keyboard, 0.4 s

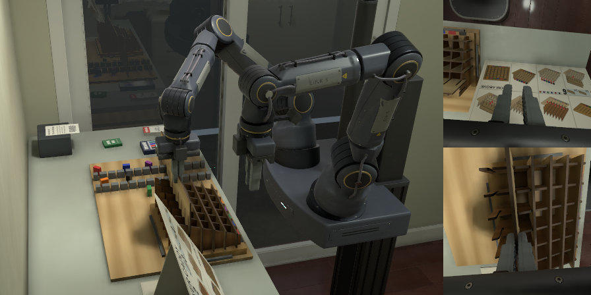R -90 803 1325, 0 100 0, 96 0 28, 3. L 90 642 1051, 0 100 0, 28 0 -96, 14. Base. Camera 987, 2 47 88, 100 -4 0

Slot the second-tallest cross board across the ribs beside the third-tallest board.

R> f37 x3
